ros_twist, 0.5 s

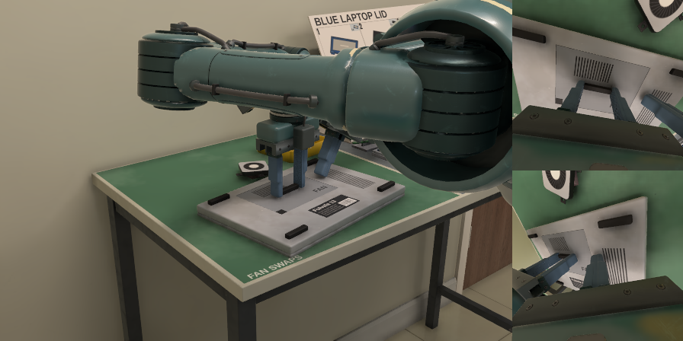R 429 -68 36, 1 51 -86, 0 -86 -51, 0. L 427 28 35, 0 0 -100, 0 -100 0, 48. Base. Camera -198 721 425, 66 -65 -36, -71 -71 -2

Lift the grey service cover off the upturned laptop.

right_twist: {linear: {x: 0.000, y: 0.001, z: -0.014}, angular: {x: 0.00, y: 0.00, z: 0.00}}
right_gripper: {position: 0.000}
left_twist: {linear: {x: 0.001, y: 0.001, z: 0.034}, angular: {x: 0.00, y: 0.00, z: 0.00}}
left_gripper: {position: 0.038}
cmd_vel: {linear: {x: 0.000, y: 0.000}, angular: {z: 0.000}}
